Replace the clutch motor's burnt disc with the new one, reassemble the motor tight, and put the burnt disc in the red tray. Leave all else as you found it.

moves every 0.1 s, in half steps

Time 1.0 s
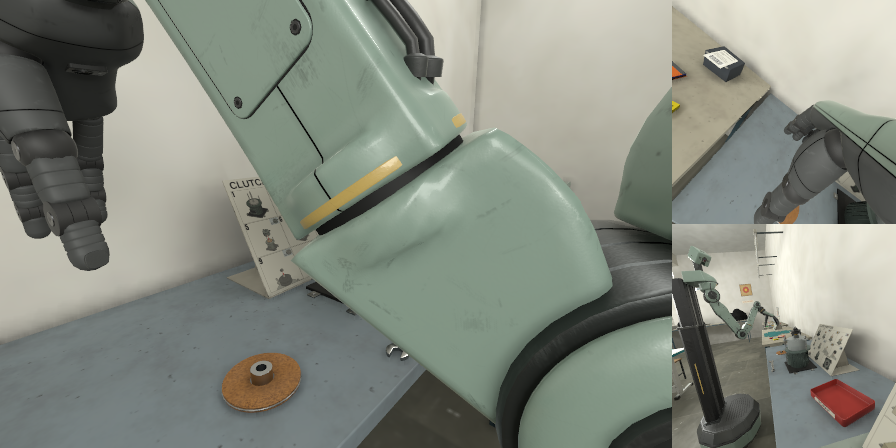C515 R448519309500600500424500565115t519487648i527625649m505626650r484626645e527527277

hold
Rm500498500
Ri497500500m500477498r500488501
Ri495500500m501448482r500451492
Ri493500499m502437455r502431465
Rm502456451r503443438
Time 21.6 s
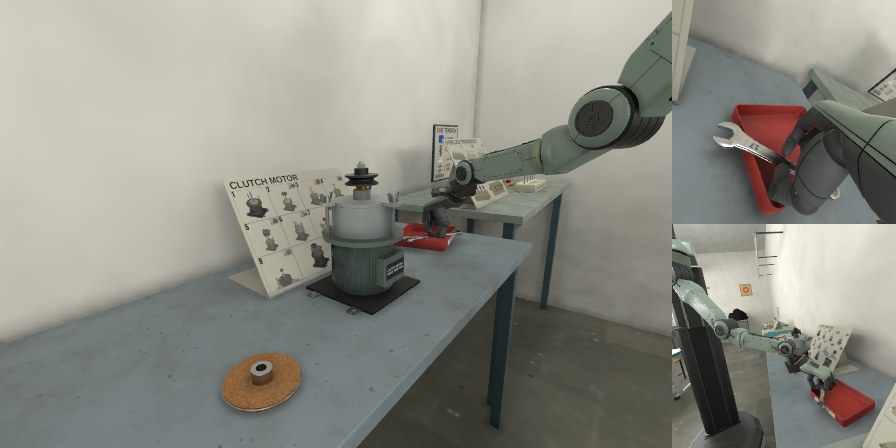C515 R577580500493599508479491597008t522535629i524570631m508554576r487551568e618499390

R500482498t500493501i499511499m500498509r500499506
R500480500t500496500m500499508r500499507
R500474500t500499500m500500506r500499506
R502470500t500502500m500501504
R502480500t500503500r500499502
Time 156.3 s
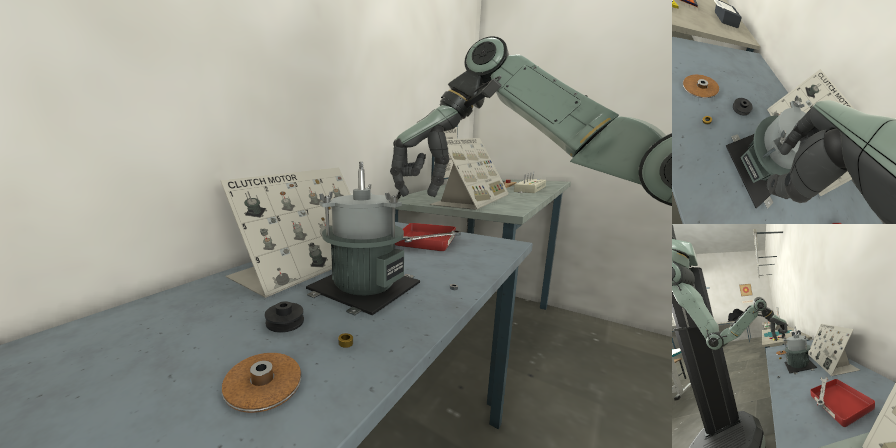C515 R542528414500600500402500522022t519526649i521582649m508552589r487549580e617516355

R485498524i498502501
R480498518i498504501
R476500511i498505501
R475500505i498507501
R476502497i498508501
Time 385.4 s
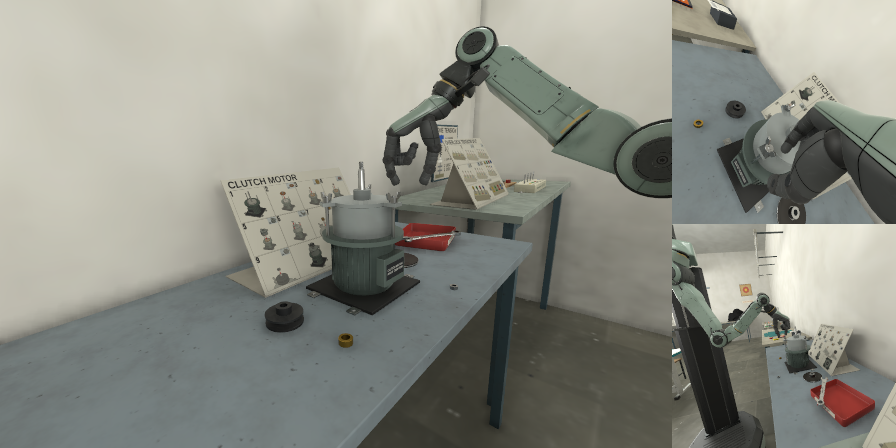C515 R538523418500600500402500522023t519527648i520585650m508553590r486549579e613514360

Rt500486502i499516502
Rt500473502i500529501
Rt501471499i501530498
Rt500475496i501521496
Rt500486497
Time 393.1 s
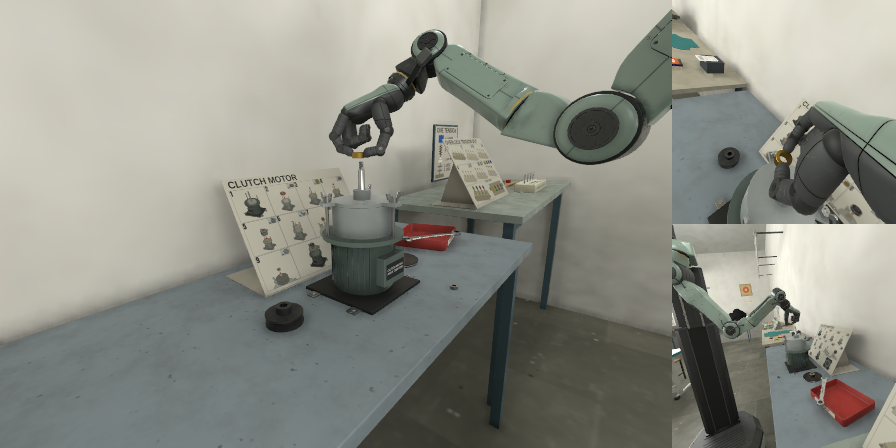C515 R512512423484596477404490525010t522536628i524575631m508554576r486551568e599503374

R512492550t500502499i500497499
R508502533i501496498m500500501r500500501
R505508523t501503499i501495498m500501499r500500499
R504508515i501496498m500501498r500500498
Rt500501499i500498499m500500499r500500499
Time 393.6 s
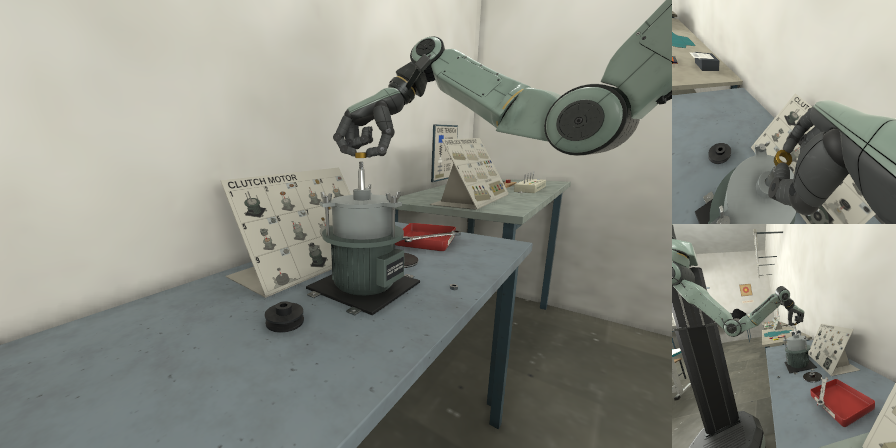C515 R514513430484596477404490525010t523536628i524575631m508554577r486551568e599500379

Rm500499502r500499501
Rr500499503
Rm500500503
R500502498
R500504498
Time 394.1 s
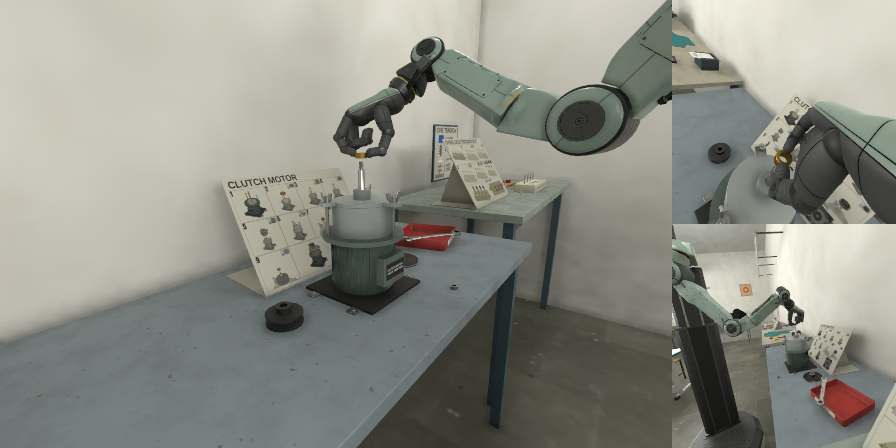C515 R514513430484596477404490525010t522536628i524575631m508553580r486550571e600500379

R500508498
R500514500
R500518500
R500518500
R500518500
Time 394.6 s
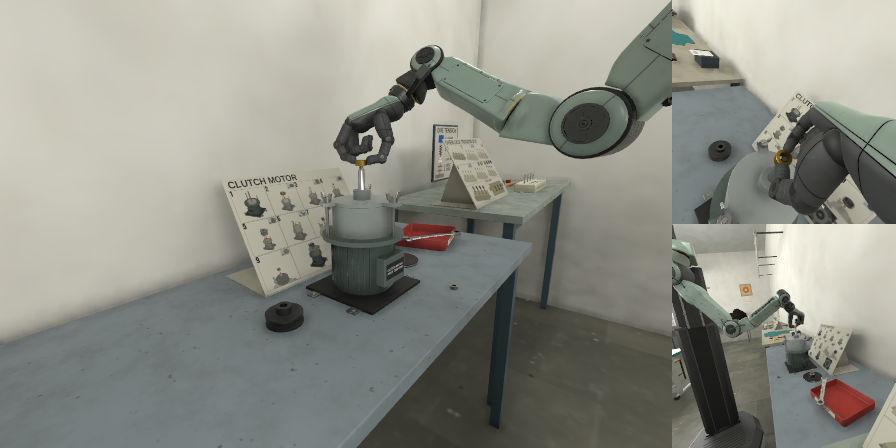C515 R514517430484596477404490525010t522536628i524575631m508554580r486550571e600501378

R500516500
R500512500
R500510500
R500508500
hold
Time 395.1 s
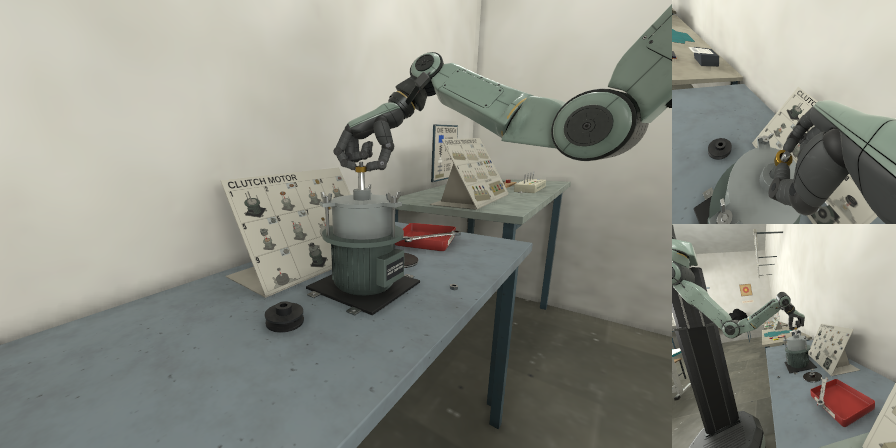C515 R514521430484596477404490525010t522536628i524575631m508554580r486550571e601502377

hold
hold
R500512498
R500524498
R500530500
R500530500
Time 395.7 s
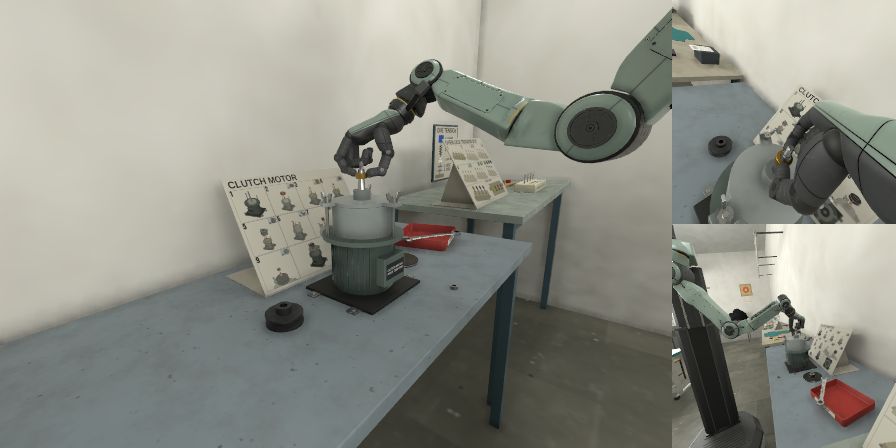C515 R514525430485596477404490525010t522536628i524575631m508554580r486550571e602503376

R500526498
R500518498
R500514500
R500512500
R500508498
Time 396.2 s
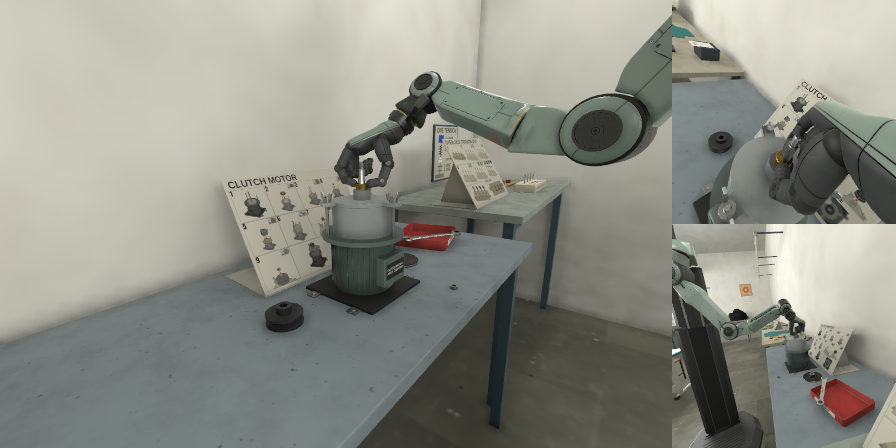C515 R514530430484596477404490525010t522536628i524575631m508554580r486550571e603504375

Rm500499500
hold
R500500500
hold
Ri500499500
Rt500499500i500501500
hold
Rt500498500i500501500
Ri500501500
Rt500497500i500503500
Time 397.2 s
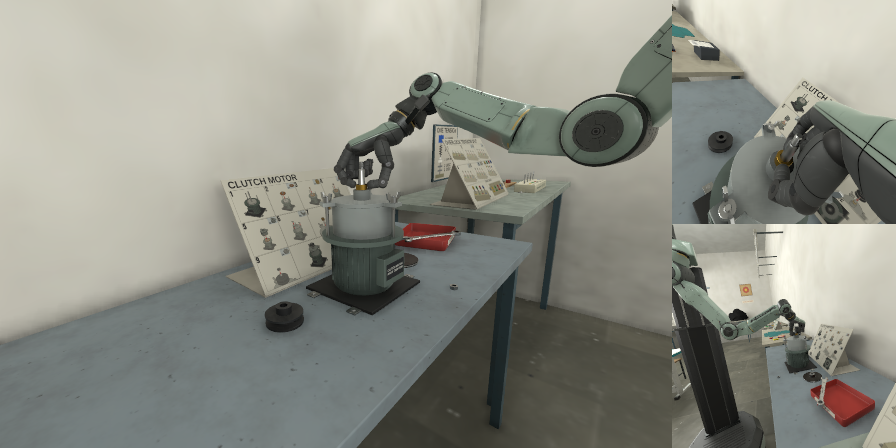C515 R514531430484596477404490525012t522534628i523577631m508553580r486550571e603504375

Rt500494501i499507500m500500503r500499503
Rt500491501i499510499m500500506r500499505
Rt500491502i499509500m500500507r500499506
Rt499492502i499505500m500500505r500499505
Rt500498500m500500503
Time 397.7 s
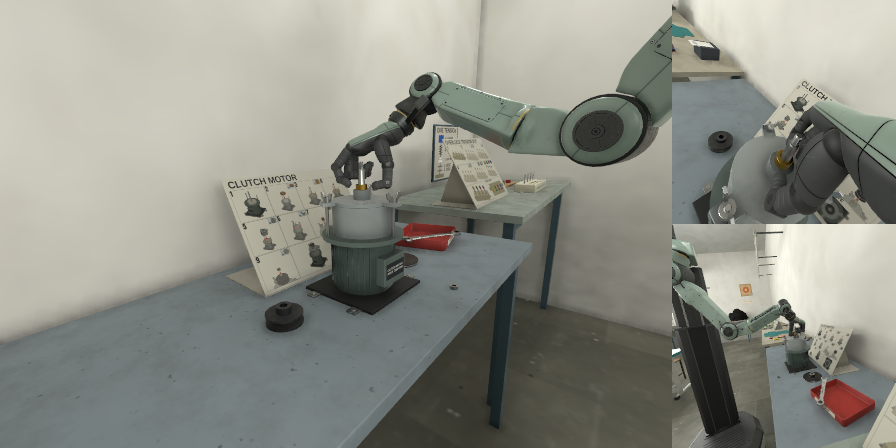C515 R514531430484596477404490525028t522524630i522588631m508552587r486549577e603504375

hold
Rr500500501
R500502500
R500500500
R500496500
R500484500
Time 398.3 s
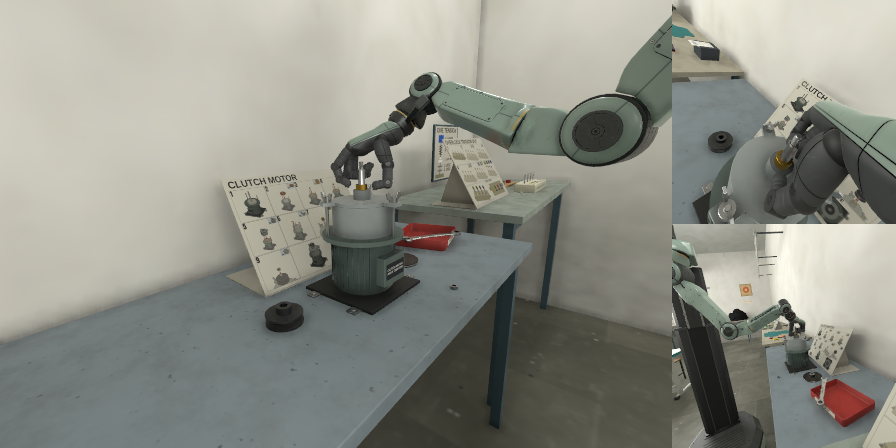C515 R514530430484596477404490525029t522523629i522589631m508552589r486548580e603504375

R500472498
R500460498502500500500
R500446498
R495418495504500499500
R487398490506500499500
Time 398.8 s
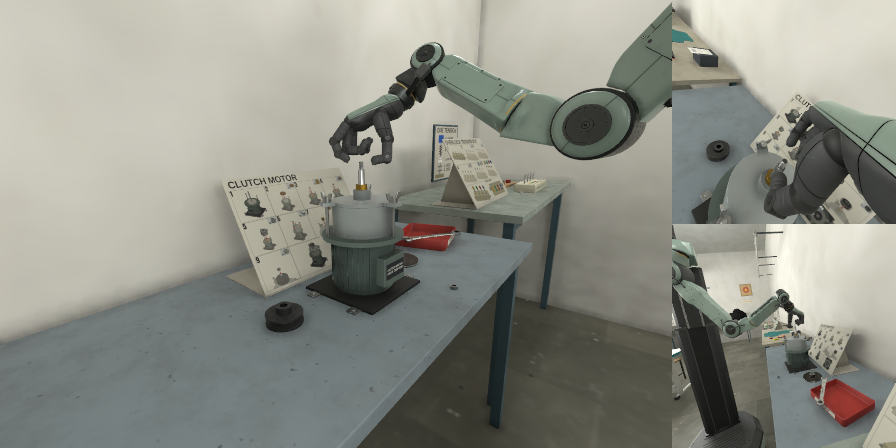C515 R513513429484597480404490525029t522523629i522589631m508552589r486548580e600502377

R467402474506500497500
R445424457506498497500
R431488445508498497500
R427554440508500499500
R433590445508500499500
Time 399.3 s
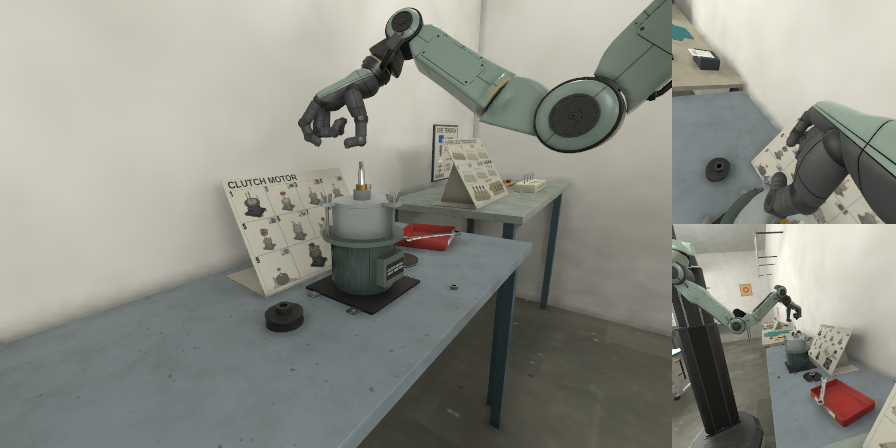C515 R497509417487598487403490524029t522523629i522589631m508552589r486548580e590499373

R442602452508500499500
R447610455508500499500
R451614457508500499500
R453614460508500501500
R455616462508500501500
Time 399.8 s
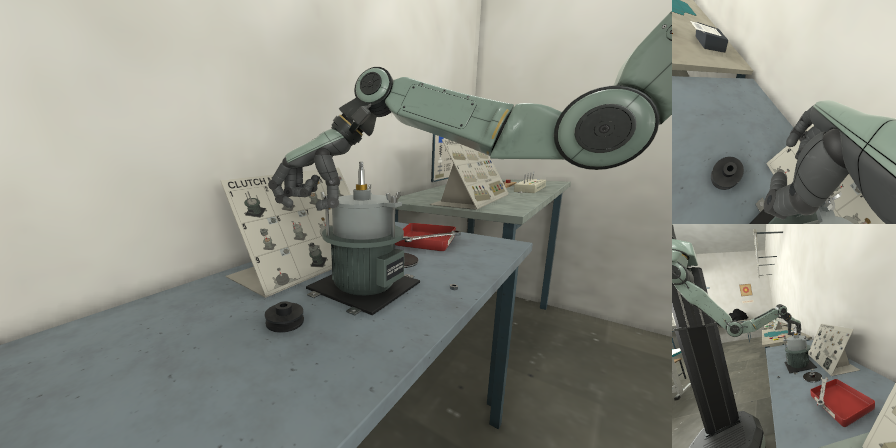C515 R482539405489599494403491523029t522523629i522589631m508552589r486548580e589504361

R458618464510502501500
R462618467510502501500
R468608470508500501500
R473594474508500501500
R482572484506500501500
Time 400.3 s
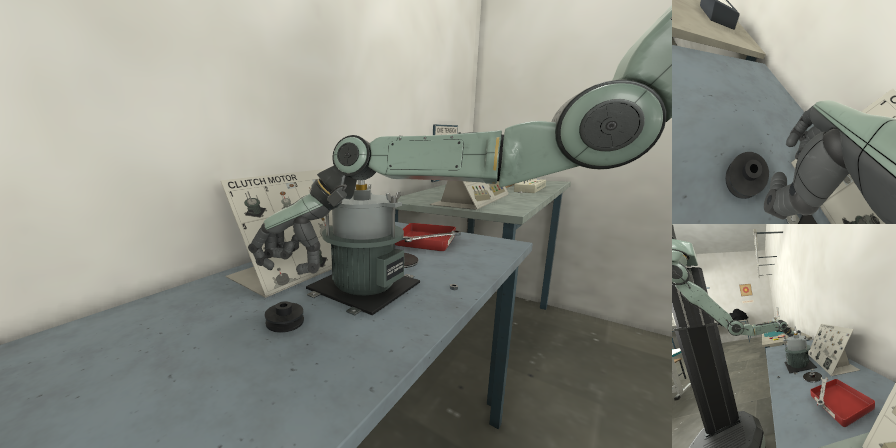C515 R472568397490600500403490522029t522523629i522589631m508552589r486548580e585503356

R491552491504500501500
R497540496
R500534498
R500518500
R500506500502500500500
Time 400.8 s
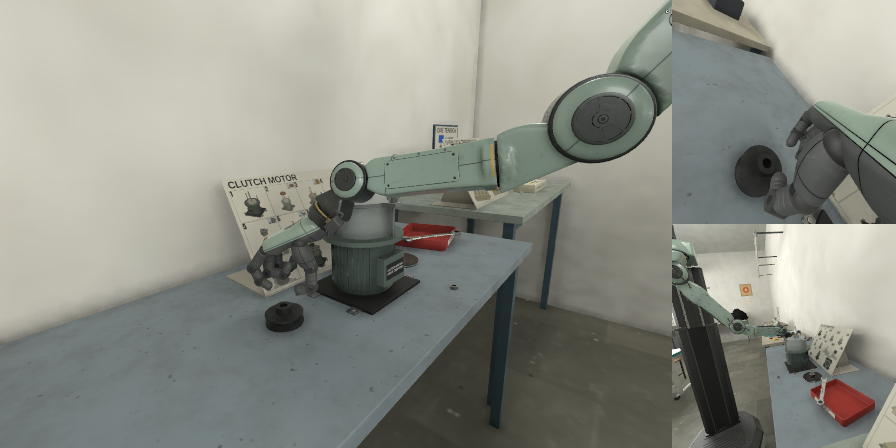C515 R471576397490599502403490522029t522523629i522589631m508552589r486548580e582501356

hold
hold
R501508490
R500518482
R502524484
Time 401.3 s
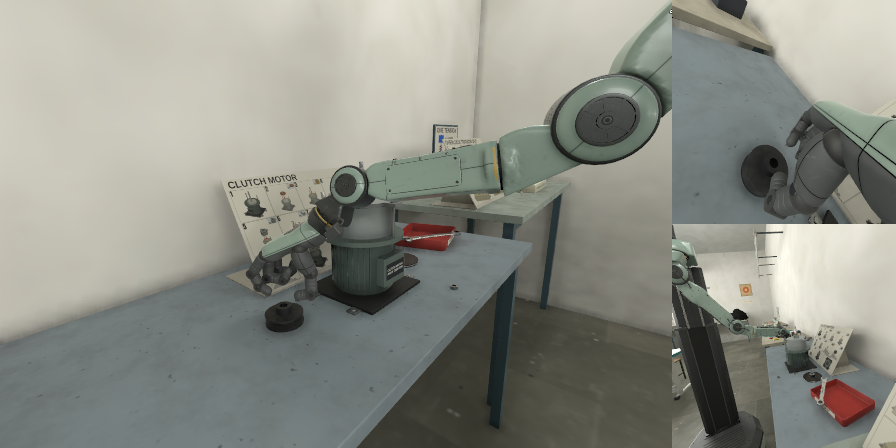C515 R471578395490599502403490522029t522523629i522589631m508552589r486548580e582502355

R502522488
R501518492
R500514498
R500514500
R500512500
